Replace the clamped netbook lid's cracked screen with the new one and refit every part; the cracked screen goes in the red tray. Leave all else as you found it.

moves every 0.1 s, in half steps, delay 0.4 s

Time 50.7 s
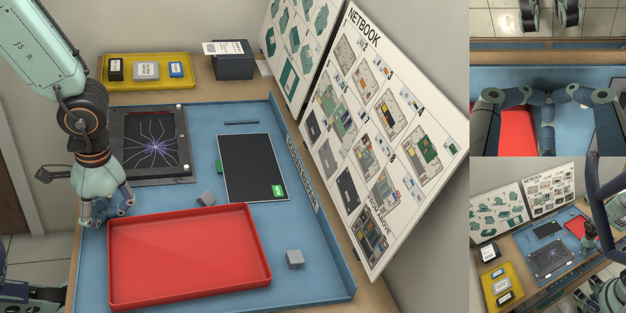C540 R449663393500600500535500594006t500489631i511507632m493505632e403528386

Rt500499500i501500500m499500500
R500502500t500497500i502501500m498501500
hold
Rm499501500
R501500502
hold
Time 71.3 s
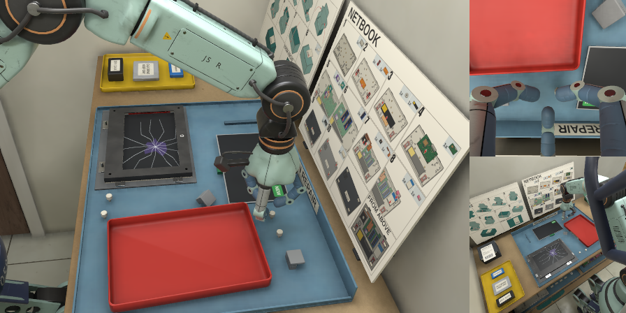C540 R526651392500600500535500594024t500480633i517510633m483510632e446554388

R406502582m491505500
R406502582
R406502582t500497500
R406502581t500498500
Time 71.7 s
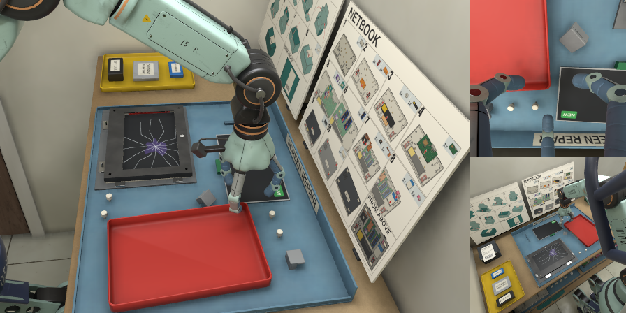C540 R516651401500600499535500594074t500458643i539523645m460524646e438547392

R405504583
R405504583503500501500
R405502583
R407502580
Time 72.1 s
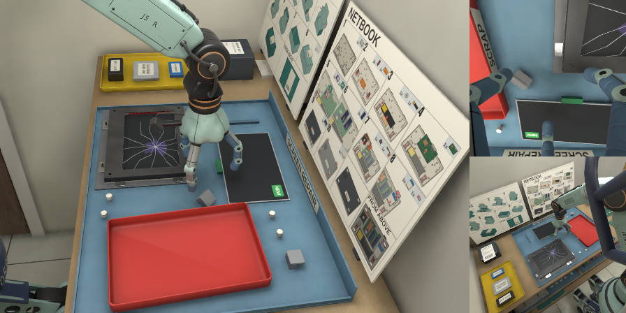C540 R495652420500600499535501594106t500440647i553530647m447531647e426539397

R416506575
R441516553
R469524528
R488518512
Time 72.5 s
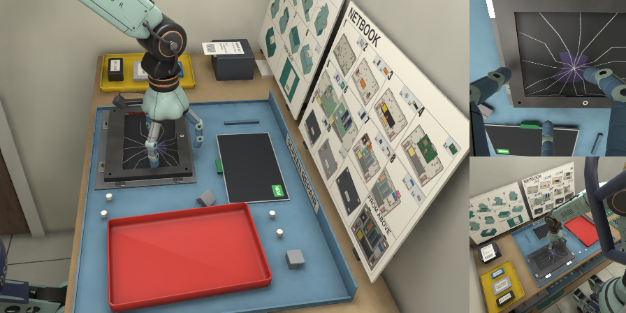C540 R472653440501600499535500594107t500438647i553530647m447531647e417535400

hold
R500500500501500502500
hold
R502500499
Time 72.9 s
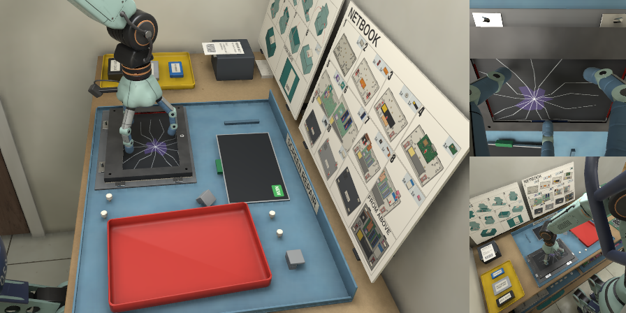C540 R459655451501600499535500594107t500438647i553530647m447531647e415535404

Rt500494500i505503500m495503500
R502508499t500482500i516509500m485509500
R502514499500502500500t500482500i517510500m483509500
R502512499t500487499
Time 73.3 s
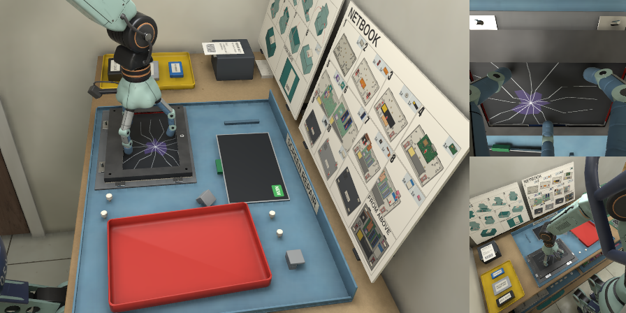C540 R458657452500600500535500594107t500438647i553530647m447531647e415535405

Rt500492499i506503499m488507498
Rt500492497i505501498m485508495
Rt500492497i506501498m483509494
Rt500491497m481511492
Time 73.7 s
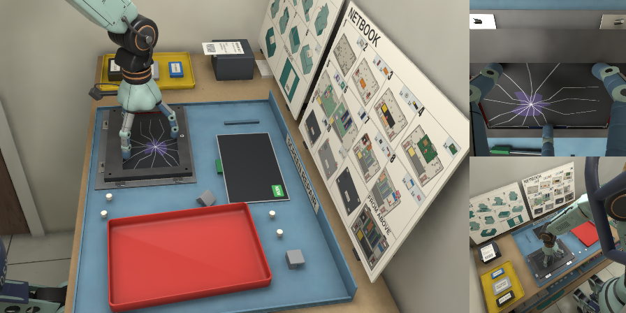C540 R458658452500600500535500594132t500425648i566538648m440535649e416536405

Rt500490496i507501497m478512490
Rm476513489
Rt500490496i508501497m474515488
Rt500490496m473516486
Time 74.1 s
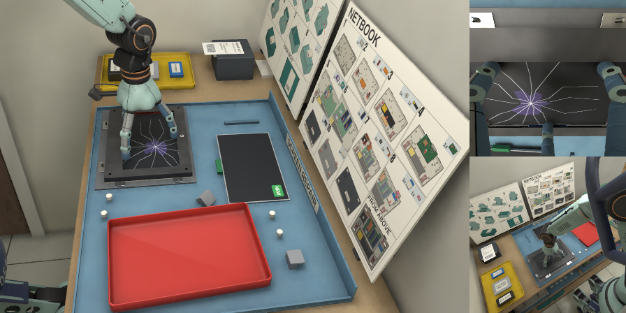C540 R458658452502600500535499594134t500423648i568541648m440534651e416536405

Ri509501497m471517484
R502506499i510501496m469518482
R502504499t500490496i511501495m467519480
R502502499t500491497m465520479
R502500499i512501495m464521477
R502498499i513500496m462522476
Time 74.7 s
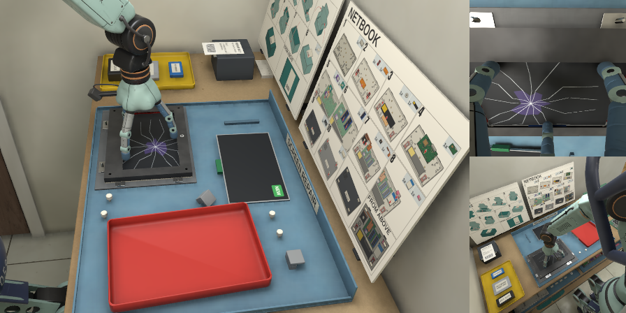C540 R458658452502600500535499594135t500423648i567541648m440534651e415536405

R502496499i514500496m461523474
R503494501i514499495m459523472
R503494501i515498494m458524469
Ri516498493m457524468
R503494501i517498493m458524469
Rm459523469
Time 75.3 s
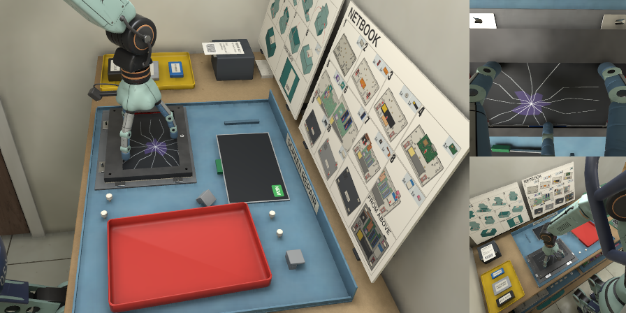C540 R458658452501600500535500594135t500424648i567542648m440535651e415535405

Ri518497493m459523470
Rt500489496i518497493m459522471
R503492501i519497493
R503490501i519497492m458523471
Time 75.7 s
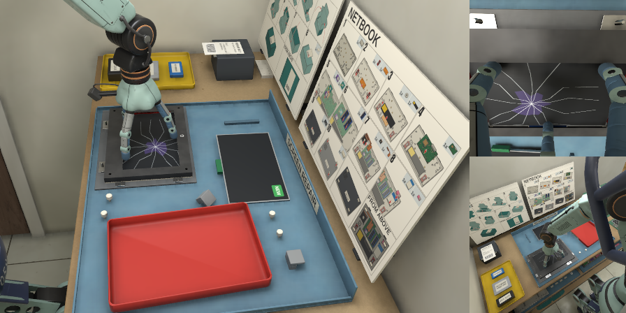C540 R458657452501600500534499594135t500424648i567543647m440535652e415535405

R503490501i520497492m458523471
Rm457524470
R503492501t500488495i504500498m457524469
Ri489502505
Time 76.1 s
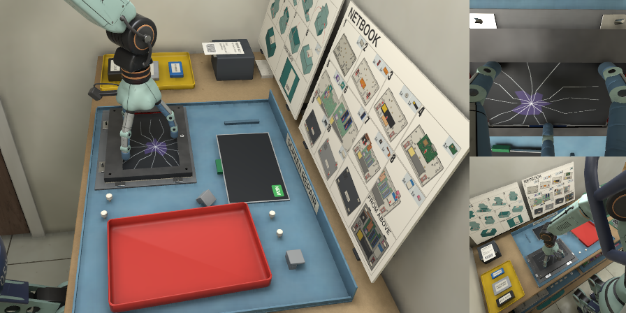C540 R458657452501600500535499594135t500424648i568542647m439536649e415535405

Ri486502506
R506502504m459524468
R506506504t500486495
R505510502m460524469
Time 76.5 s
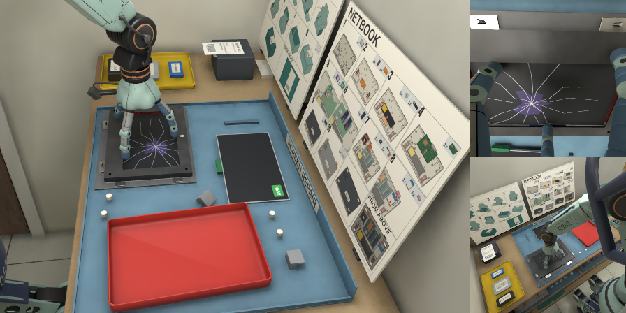C540 R458657451500600501533499594142t500425649i586539641m437536650e415535404

R507512501t500486495i499500500
hold
Rm461525469
Rm461525470
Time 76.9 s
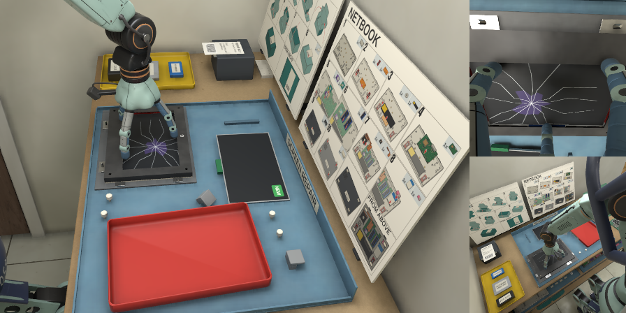C540 R458657451500600500533499595138t500425648i572541646m436535651e415535404

hold
Rt500495497i494497500m479514486
R507506501t500507498i489494500m497503494
R505502502t500509499i489494500m501500496
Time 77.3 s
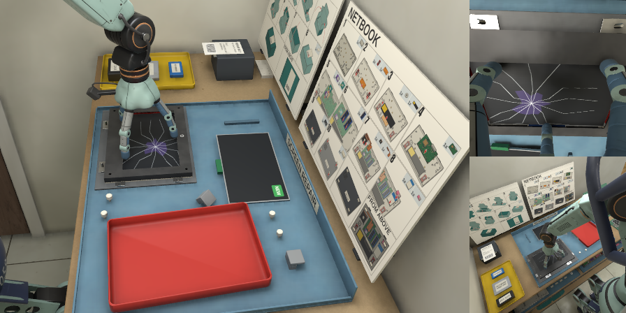C540 R458657452501600500533500594138t500425648i571541646m436535651e415535405

R504498500t500511500i489493500m506497498
R503496501t500508500i489493500m509495499
R504486503498506501500i489494500m510494500
R509476509496514502500t500504500i489494500m511494500
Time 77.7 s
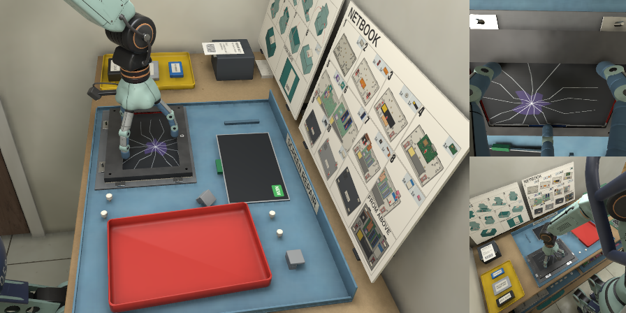C540 R458657452501600500534500594131t500427647i565538646m437536648e415535405

R525482524495534503500t500505500i489494500m511494500
R540494538490556507500t500506500i489494500m511494500
R551502547489566510500t500507500i489494498m511494500
R553504546489568510500t500508500i489494494m511494495
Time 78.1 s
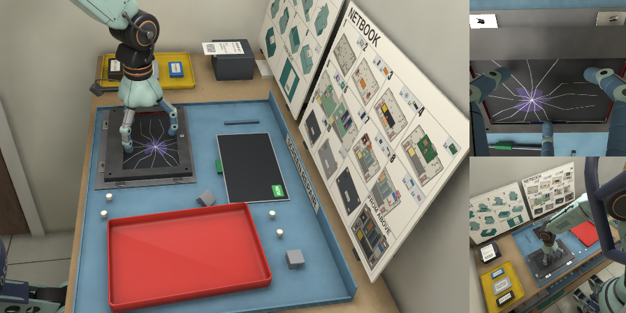C540 R459655452500600499538501592106t500438647i552530646m447531646e415535405

R550502545492568511500t500509500i489494489m510494491
R550502545493568512500t500509500i490494489m511493487
R549508543494564512500t500511495i497498494m504498494
R542516537496556511500t500512491i497498497m504498495
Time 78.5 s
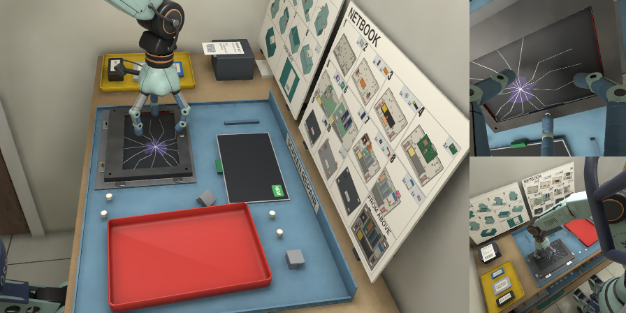C540 R468653460493599493572510569082t500445647i539522645m460523646e422541411

R526526521499536507500t500512488i499499498
R508532507t500515491i492495495m509495495
R501522502t500523492i477486483m523486483
R500508500t500498502i501501500m499500500
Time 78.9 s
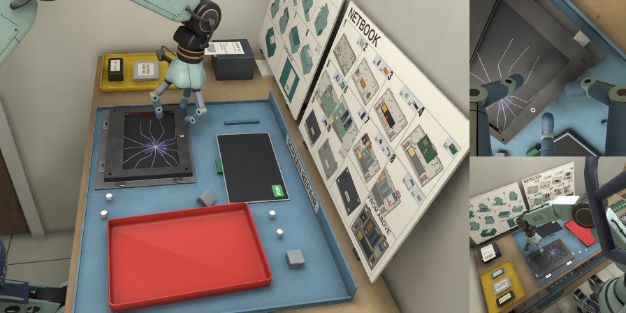C540 R477654469482598494593520531058t500455646i528516634m471517635e432553420

Rt500495499i506503503m494503503
Rt500490501i513508508m487508508
Rt500497498
Rt500499499m497502501
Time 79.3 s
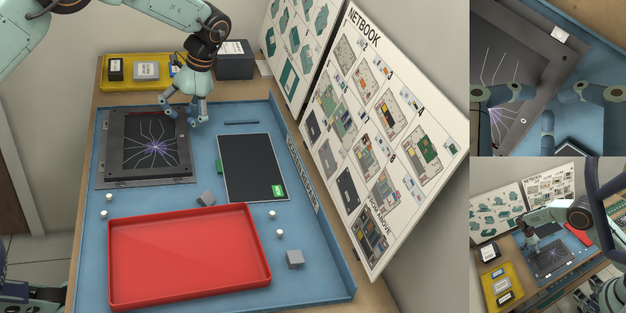C540 R480659472477597496596523516031t500475634i520511629m481511629e437559423

hold
hold
hold
hold
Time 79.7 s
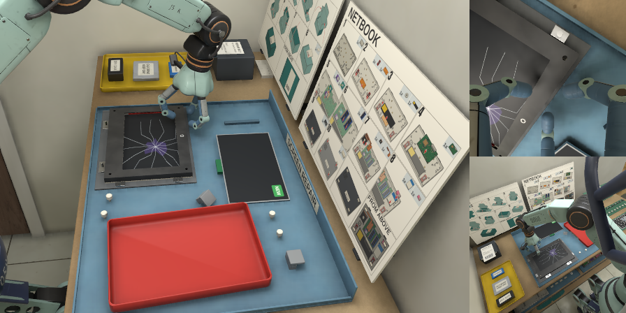C540 R480659472478597496596523516045t500469633i526515632m474515633e437559423

R496512500
R493522499
R495520498
R497516499
R500510500
R500508500
hold
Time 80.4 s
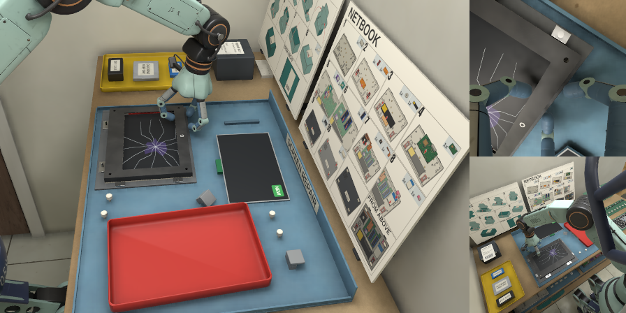C540 R480662472478597496596523516046t500469633i526515633m473516633e437559423

hold
Rt500504500i496498501m504498501
R502508499
hold
Rt500501500i496498500m504498500
Ri496498500m504498500
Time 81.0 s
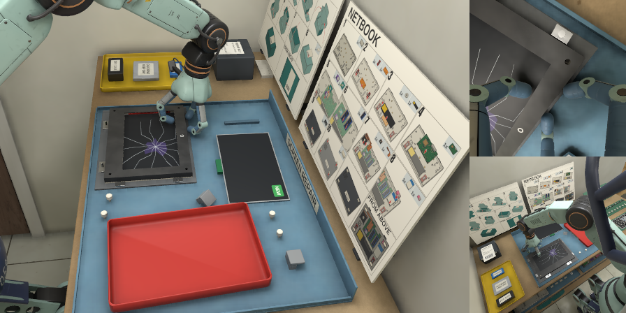C540 R479663471478597496596522516046t500469632i526515632m473515632e437560423

R500506500i496498500
R500506500499500503500i496498501m504498501
R500504500498500505500i496498501
R500504500499500507500i496498501m504498501
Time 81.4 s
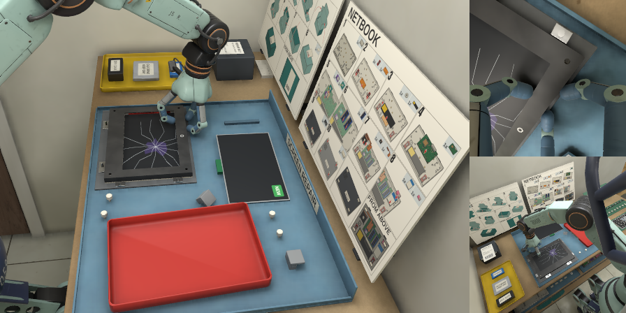C540 R480663471478597496596523516037t500471632i522512632m478512632e438560423

R500504500499500507500t500501500i496497500m504498500
Rt500497500i496497500m504497500
R497504499499500503500i496497500m504497500
Ri496497500m504497500
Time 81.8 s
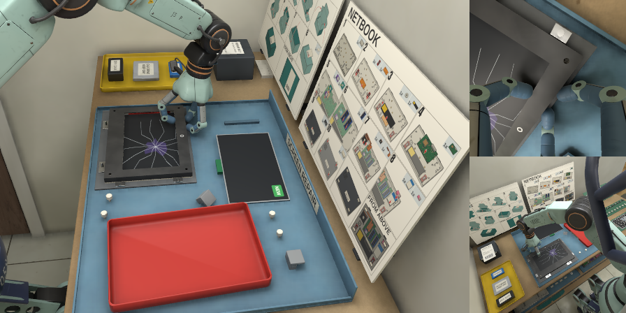C540 R480663471475597496596525516032t500470633i518511632m482511632e438561424

Ri496497500m504497500
Rt500500501i496497500m504497500
Ri496496500m504497500
Ri498497500m504496500
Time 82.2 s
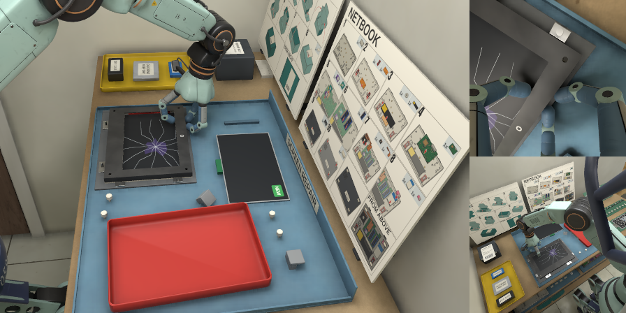C540 R480663471473596496595527516029t500468633i515510633m485510632e439562424

Rt500505498i495495496m505495496
Rt500515493i484489486m515489486
Rt500522488i476484475m523485475
Rt500523487i477483474m523483474
Rt500522487m520483477
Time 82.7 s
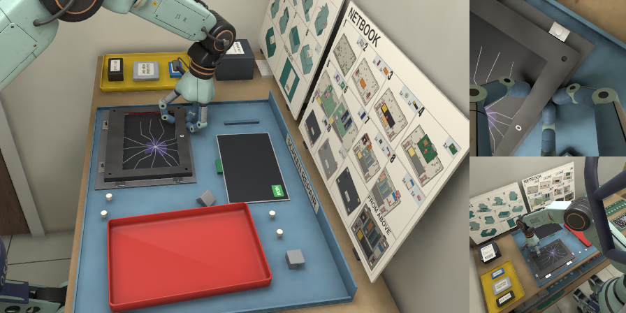C540 R480663471473596496595527516025t500467634i512508633m489508633e439562424

Rt500519490i481484479m519484480
Rt500516492i483485482m516485483
R496504502499500503500t500512494i486486485m514486485
R496504500
R496504500499500503500t500512494i485486483m515486484
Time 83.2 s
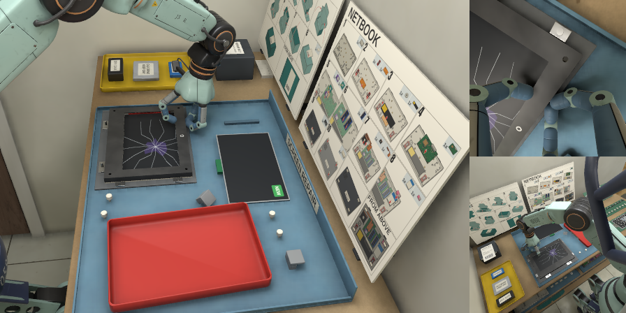C540 R480663471473596496595528516017t500472631i506509630m494509630e439563424

hold
Rt500513494i484486482m516486483
Rt500514493i483486481m517486482
hold
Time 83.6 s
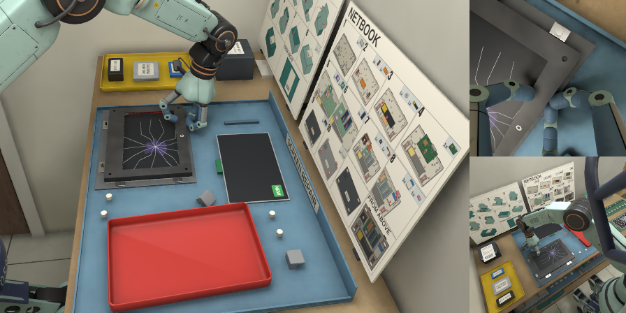C540 R480663471471596495594529516015t500474630i506508631m494508630e440563424

Rt500515492i482485479m517485480
hold
R494504501500500504500t500516492m518485479
R496504500499500512500t500516491i481484477m519484478
R496504500497500517500
R496502500497500517500t500516490i480484476m520484477
R493502499497500517500
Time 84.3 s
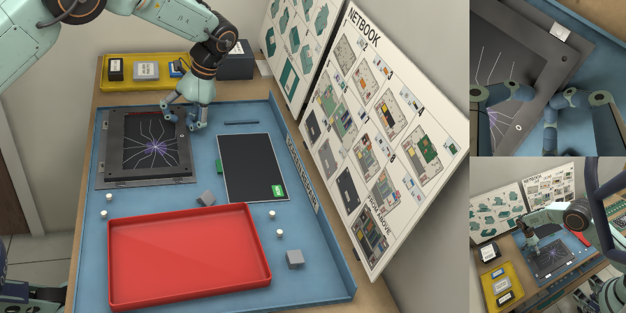C540 R480663471471595495594530515015t500474630i506508631m494508630e440564424

R493500499498500514500
R491500500498500514500t500513493i477485475m522485476
R493498499499500512500t500517492i474484474m525484475
R493498499
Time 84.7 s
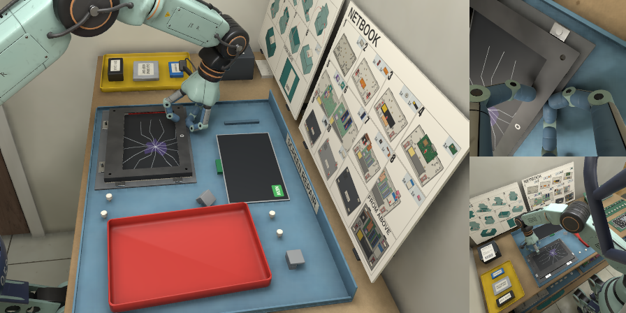C540 R480663471461592493591539515013t500475630i506507630m494507630e444569426

R493500499t500518490i473483472m526484473
Rt500519487i472483469m527483470
Rt500520487m528483469
Rt500520487
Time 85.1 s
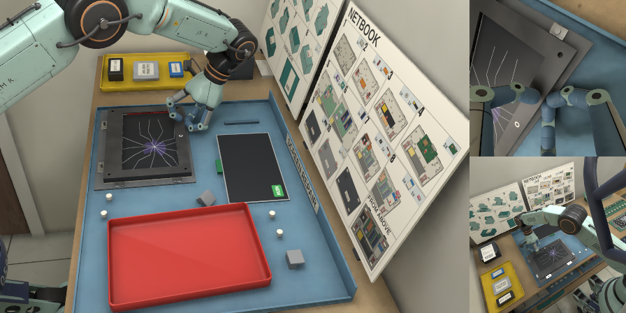C540 R480663471453588492587548514006t500481629i506504630m495504630e446575427

R490504498500500496500t500513493i481488480m518488480
R490506498501500488500t500500499i503500495m497500495
R490508498501500484500t500489501i520510499m480510499
R491508500503500483500t500486503i522511501m478511501
R494506501503500483500t500484505i519510502m480510503
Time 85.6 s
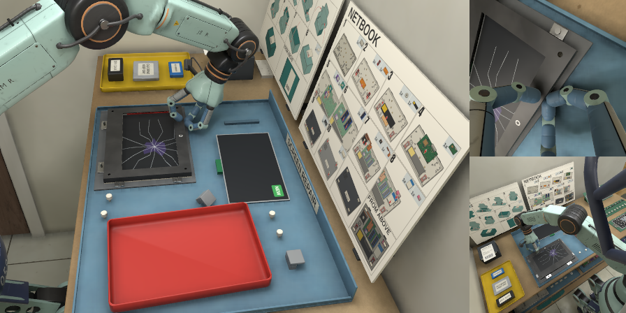C540 R480662471452588492586548514005t500481631i505504633m495504633e447575427

R496506500502500481500t500486505i509505501m491505501
R496508500502500481500t500488505
R496508500504500485500t500490506
R496508500503500488500t500491507
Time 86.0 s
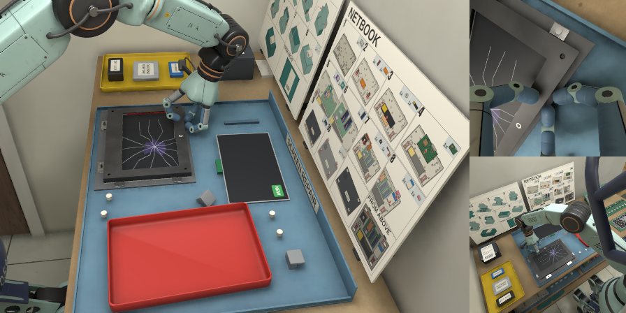C540 R480663471462592494591539515028t500477629i518511632m482511631e443568426

R496506500502500490500
R496504500499500494500t500493507
R496500500t500494507
R496490500t500495506
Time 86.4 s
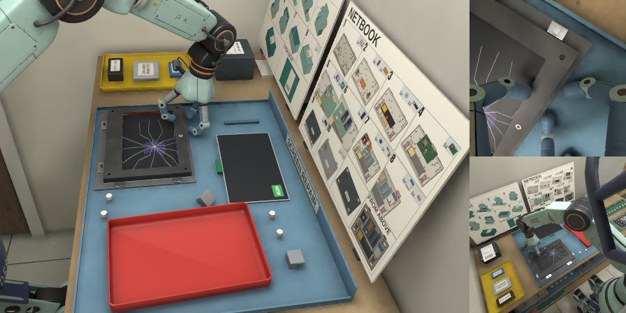C540 R480663471473596496595527515047t500468629i527516632m473516632e439562424

R500474500t500504499
R500480500t500506497
hold
Rt500503498
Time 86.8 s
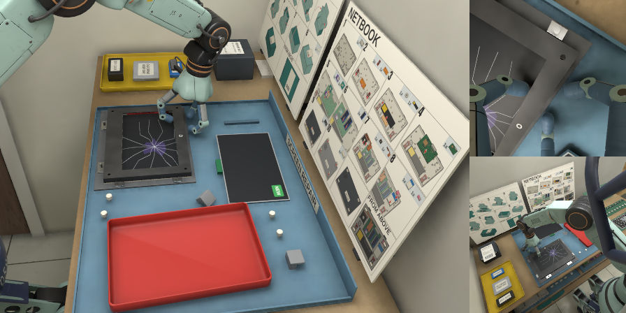C540 R480663471477597496596523515050t500463635i527516632m473516632e438560423

hold
R499502498
R496510500500498500500
R494518501
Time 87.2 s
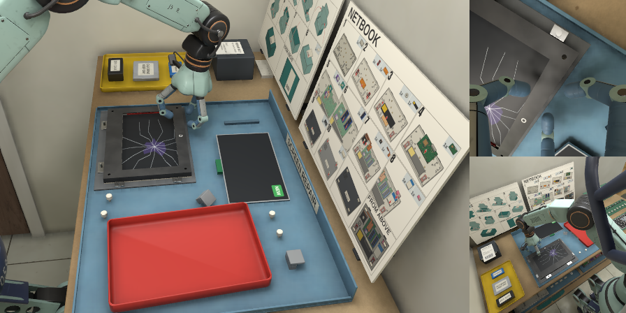C540 R479659471478597496596523515047t500468634i527516632m473516632e436558423

R496520500500498500500
R497516499
R500512500
hold
